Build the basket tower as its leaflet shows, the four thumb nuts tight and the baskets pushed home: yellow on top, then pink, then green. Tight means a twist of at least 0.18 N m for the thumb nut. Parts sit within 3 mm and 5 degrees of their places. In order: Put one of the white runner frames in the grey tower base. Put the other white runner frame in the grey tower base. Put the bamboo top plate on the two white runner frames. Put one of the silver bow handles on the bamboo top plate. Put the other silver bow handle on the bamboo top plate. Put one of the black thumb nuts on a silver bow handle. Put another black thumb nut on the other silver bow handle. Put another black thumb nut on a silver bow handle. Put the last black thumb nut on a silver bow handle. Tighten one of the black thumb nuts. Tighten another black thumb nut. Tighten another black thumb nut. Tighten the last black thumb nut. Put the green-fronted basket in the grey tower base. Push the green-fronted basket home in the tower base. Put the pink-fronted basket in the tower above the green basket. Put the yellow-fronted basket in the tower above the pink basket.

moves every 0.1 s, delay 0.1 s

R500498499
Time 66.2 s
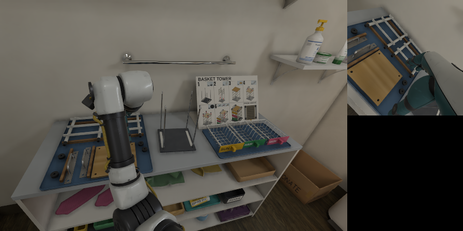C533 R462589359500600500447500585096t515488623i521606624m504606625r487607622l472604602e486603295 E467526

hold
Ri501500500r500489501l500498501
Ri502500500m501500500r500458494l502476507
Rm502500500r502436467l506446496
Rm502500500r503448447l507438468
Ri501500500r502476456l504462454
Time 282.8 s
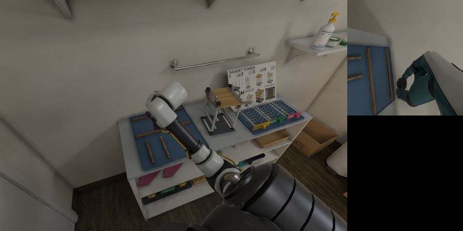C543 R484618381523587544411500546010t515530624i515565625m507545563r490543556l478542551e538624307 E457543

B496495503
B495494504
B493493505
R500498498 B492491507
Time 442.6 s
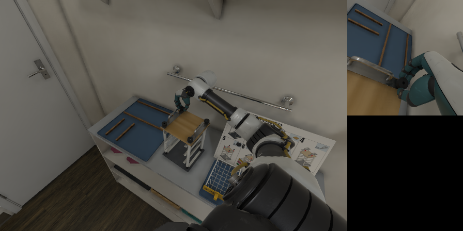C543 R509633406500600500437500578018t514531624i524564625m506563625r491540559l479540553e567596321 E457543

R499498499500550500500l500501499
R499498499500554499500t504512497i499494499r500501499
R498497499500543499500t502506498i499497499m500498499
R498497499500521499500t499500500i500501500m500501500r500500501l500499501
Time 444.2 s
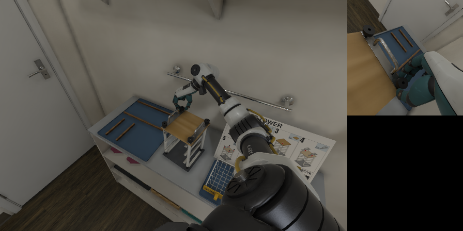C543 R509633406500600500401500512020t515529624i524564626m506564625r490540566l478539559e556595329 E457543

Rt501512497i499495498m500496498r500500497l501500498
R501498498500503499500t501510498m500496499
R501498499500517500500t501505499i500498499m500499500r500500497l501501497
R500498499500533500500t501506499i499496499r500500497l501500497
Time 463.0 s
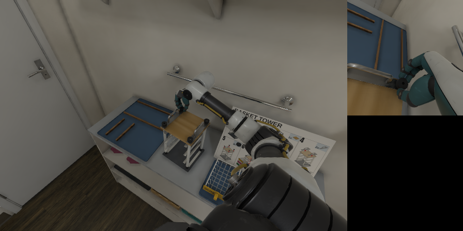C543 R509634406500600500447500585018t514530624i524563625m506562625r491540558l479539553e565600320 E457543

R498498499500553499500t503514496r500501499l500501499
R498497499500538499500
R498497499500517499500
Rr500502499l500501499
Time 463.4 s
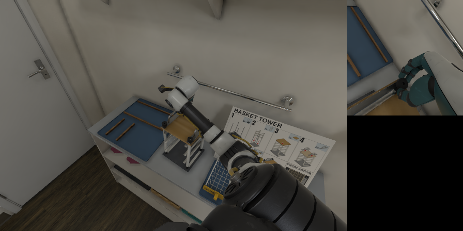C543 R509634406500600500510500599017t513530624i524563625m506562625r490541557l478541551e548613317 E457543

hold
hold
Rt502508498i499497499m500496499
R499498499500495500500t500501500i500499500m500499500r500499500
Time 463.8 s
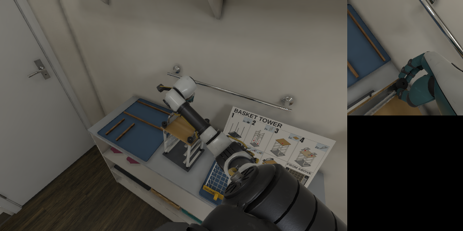C543 R509634406500600500514500599017t513530624i524563625m506562625r490543556l478542551e546614317 E457543

R499498499500476500500t500498500i500502500m500502500
R499498499500457500500t500496500i500504500m500504500
R500498499500450500500
R500498499499450500500
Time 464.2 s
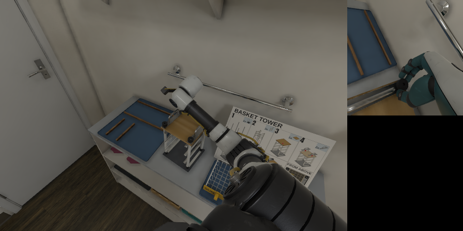C543 R509634406501600500483500599022t513527624i524565625m506564625r490542556l478542551e557608318 E457543

R500498499499452500500t501500500m500502500r500499504l500500502
R499498499500456501500t501500500i500501500l500499503
R500498499500457501500t502505500i500496500m500496500r500499510l501497509
R500498500500457501500
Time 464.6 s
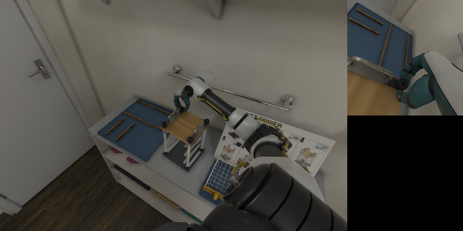C543 R509634406501600500425501567026t514526624i524567625m506567625r490541559l478541552e566597322 E457543

R500498499500456500500
R499498498500462500500t500501500i499500500m501500500
R498498498500478501500t500506498i499498499m500498499r500500499l500501499
Rt500512497i499495499m500496498r500500497l500500497
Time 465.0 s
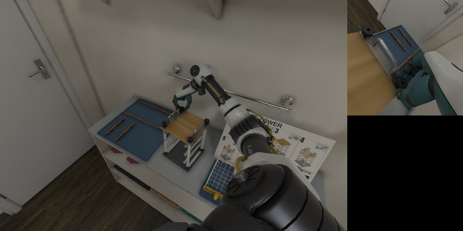C543 R509633406501600500401501514021t516528624i524565625m506564625r490541566l479539560e554595329 E457543

Rt501515496i500494499m500494498l501500497
R500498498500508499500i500494498r500500497l501500497
R499498498500524499500t501514496i499493498m500494498r500500497l501501497
R500498498500537499500t501513496i499494498m499495498
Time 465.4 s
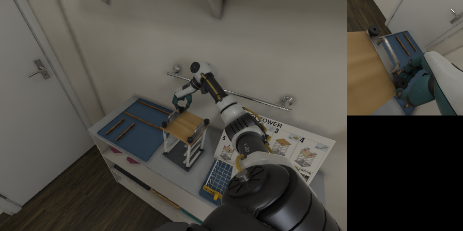C543 R509634406500600500401500511018t515529624i524563625m507562625r490541563l479539557e553594330 E457543

R500498498500543500500t501510498i499496499m499497499r500500497l500500498
R499498498501543501500m500496499r500500497l500500498
R498498498501543501500t502512497i499495499m500495498l500500498
R498498499500544500500t502514496i499494498m500494498r499501497l500501498
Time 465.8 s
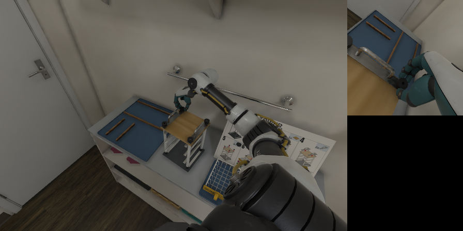C543 R509634406501600500421501562019t515529624i524563625m506563625r491540560l479540554e566596323 E457543

R498499499500546500500t503514496
R498498499500550500500
R499498499500554500500r500501499l500501499
R498498499500543500500t501507498i500497499m500497499
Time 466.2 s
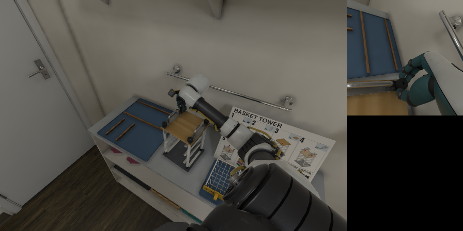C543 R509634406500600500475500597018t515530624i524563625m506562625r490541557l479541552e559606318 E457543

R498498499500521499500t499500500i499500500m500501500r500500501l500500501
R499498499500492499500t500498500i500502500m500502500r500499501l500499501
R500499499499464499500t501496500i500504500m500504500
R501499499499450499500
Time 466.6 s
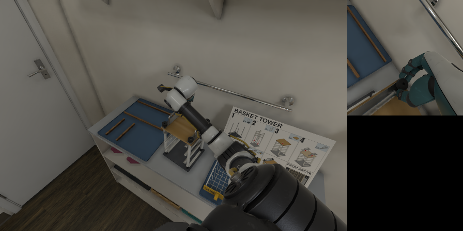C543 R509633406500600500506500600021t513527625i523564625m506564625r490541558l478541552e549613317 E457543

R501498498500449500500
R500497498500452501500m500502500r500500502l501500502
R499498499500455501500i500501500r500498503l500500502
R499498500499457501500r500499505l501499505
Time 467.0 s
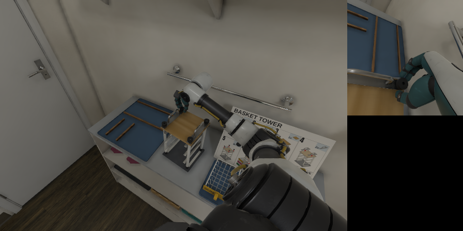C543 R509634406501600500441501581027t515525624i524567625m506567625r490541558l478540552e566599320 E457543

R499498500499456500500t500506500i500497500m500495500r500500507l500499506
R499498499500456500500r500501505
R498498499500457501500m500495500l500500503
R498498498500471501500t501500500i500496500m500499500
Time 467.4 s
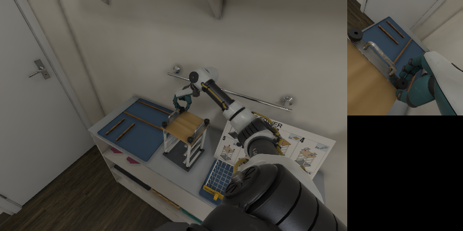C543 R509634406501600500405501533022t515528624i524565625m506565625r490540565l478539559e559595327 E457543

Rt500503499i500499500m500499499
Rt500510497i500498499m500497498r500500498l501500498
R500498498500503500500t501515496i499496499m500494498r500500497
R500498498500517500500t501516496m500494498l501500497
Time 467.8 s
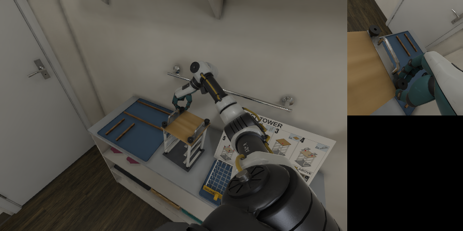C543 R509634406500600500400500507020t515528624i524564625m506563625r490540566l479539559e552594330 E457543

R500498499500533499500i499495499r500500497l501500497
R500498498500541500500r500500497
R499498498501543500500r500500497l500500498
R498498498501542501500m499494498r500500497l500500498
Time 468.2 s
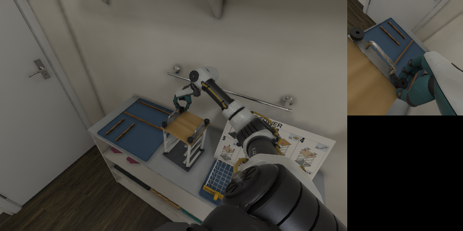C543 R509634406501600500410501544018t515530624i523563625m507563625r490540562l479539556e562595325 E457543

R498498499500544501500t502513496l500500498
R498498499500546500500r500501497l500501498
R498498499500548500500
R498498500500553499500
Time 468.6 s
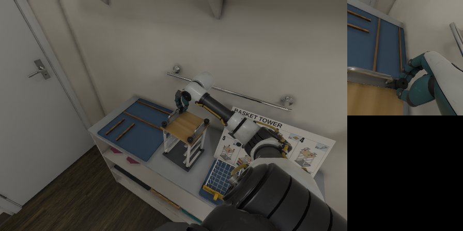C543 R509634406500600500452500588018t515530624i523563625m506563625r490540559l479540553e565601319 E457543

R498498500500549499500m500493497r499501499l500501498
R498498499500531499500
hold
Rt503514496r500501499l500501499
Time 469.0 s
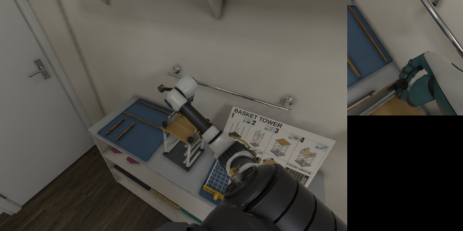C543 R509634406500600500512500599018t514529624i523563625m506563625r490541557l478541551e547613317 E457543

hold
Rt503513497m500494498
Rt501506499i500498499m500497499
R499498499500499500500t500499500i500501500m500501500r500499501l500499500
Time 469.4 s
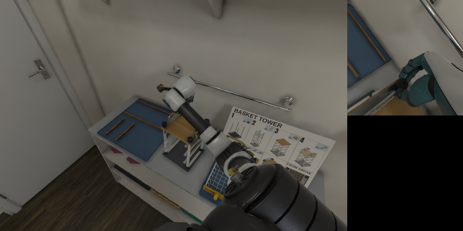C543 R509634406500600500513500599018t515529624i523563625m506563625r490542556l478542551e546614317 E457543

R499498499500483500500t500497500i500503500m500503500
R500498499500462500500t500497500i500504500m500504500
R501498499500450500500i500503500
R501498498500449500500
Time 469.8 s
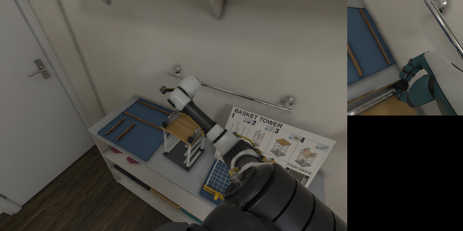C543 R509634406501600500488500599024t514526625i523565625m506565625r490541557l478541551e555610318 E457543

R500498498500453501500i500501500m500501500r500500502l501498502
R499498499500455501500m500501500r500499506l501499505
R499497500500457501500t501503500m500499500l501499509
R499497500500457500500t501506500i500497501m500495500r500499507
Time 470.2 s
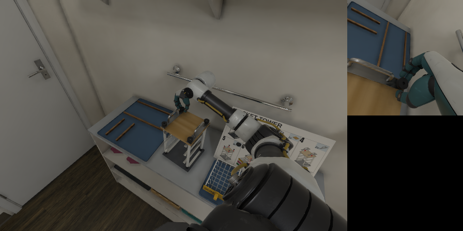C543 R509634406501600500429501570027t514525625i523567625m506567625r490541559l478540553e566597322 E457543

R499498499500456500500
R498499498500458501500t500504500i500496500m500495500l500500501
R498498498500473501500t500503499i500498499m500499499
Rt499509498i500497499m500497499r500501499l500500498
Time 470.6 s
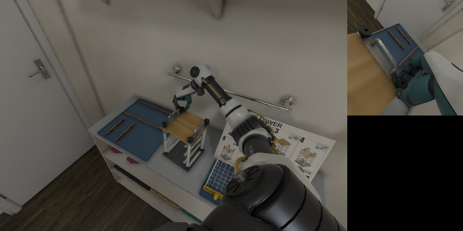C543 R509634406500600500401500517020t516529625i524565626m506564625r490540566l479539560e555595329 E457543

Rt500516495i499495498m500496498r500500497
R500498498500504499500t500516495m500495498l501500497
R500499499500519499500t500516495i499494498m500494498r500500497
R499499499500534499500r500500497l501501498
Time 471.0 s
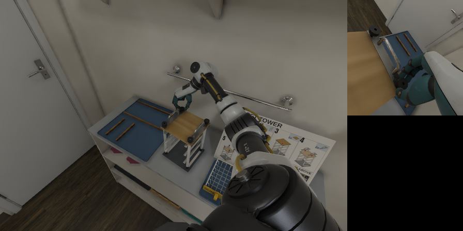C543 R509634406500600500400500509018t516530624i523563625m506563625r490540564l479539558e552594330 E457543

R499498499501542500500r500500497l501500498
R499498499501543501500r500500497l500500498
R499498499501542501500
R498498499500544500500m500493497r500501497l500500498
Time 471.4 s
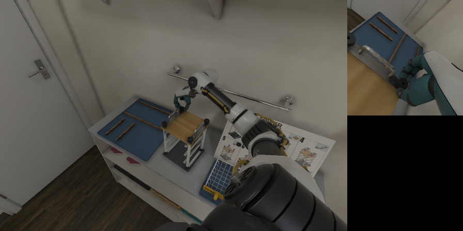C543 R509634406501600500418501558018t515530624i524563625m506564625r490540560l479540555e565596323 E457543

R498498499500547500500
R499498499500550500500i499495499l500501498
R499498500500553500500
R499498499500548500500t501509498i499497500m500496499l500500499
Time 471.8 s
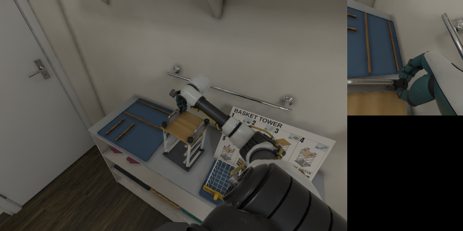C543 R509634406500600500470500595018t514530624i524563625m506564625r490541558l479540553e561605318 E457543

R498498499500527499500t500502500i500499500m500499500l500499501
R499498499500501499500t500498500i500502500m500502500
R500499499499472499500t501497500i500504500m500504500
R501499499499453499500t501497500i500504500
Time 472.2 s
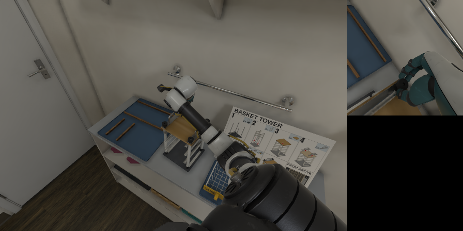C543 R509634406500600500509500600020t513529625i524563625m506565626r490541558l478540553e548613317 E457543

R501498498500448500500i500501500
R500498498500451501500
R499498499500454501500i500501500r500500502l501500502
R499497500500456501500r500498503l501499502
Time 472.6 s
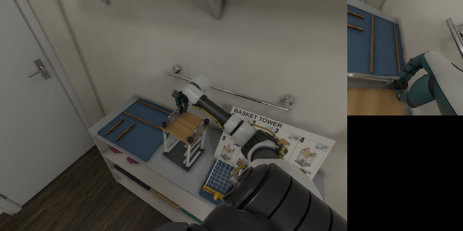C543 R509634406501600500446501584026t515526625i524566625m506568626r490541558l478540553e565600320 E457543

R499497499500456500500t500506500i500496501m500494500r500500508l501500506
R499498499499456500500i500496501l500500505
R499499499499456501500i500495500m500494500
R498498498500466501500t501505499m500499499
